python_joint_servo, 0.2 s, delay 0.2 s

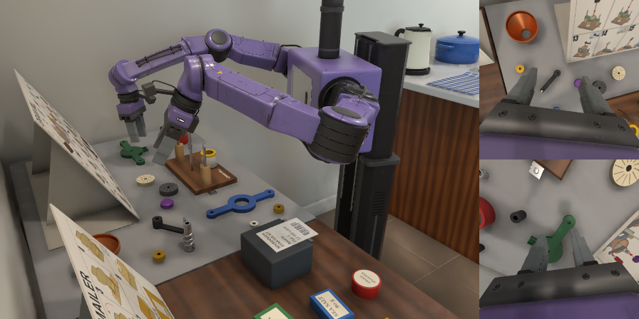R joints 109 10 46 46 -14 -98 76, 641 -153 93, -9 4 -99, 40 92 0, 40. L joints 108 65 89 114 -70 -97 -100, 548 262 215, 51 0 -86, 1 -100 0, 72. Torso joints 645. Base. Camera 489 1142 613, -13 -89 -44, -99 16 -2
right.servo_j([1.904, 0.174, 0.807, 0.809, -0.240, -1.702, 1.334])
right.gripper.move(0.040)
left.servo_j([1.883, 1.133, 1.558, 1.993, -1.225, -1.701, -1.743])
left.gripper.move(0.072)
torso.move(0.645)
base.move(0.000, 0.000, 0.000)

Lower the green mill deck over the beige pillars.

right.servo_j([1.924, 0.146, 0.663, 0.870, -0.265, -1.475, 1.896])
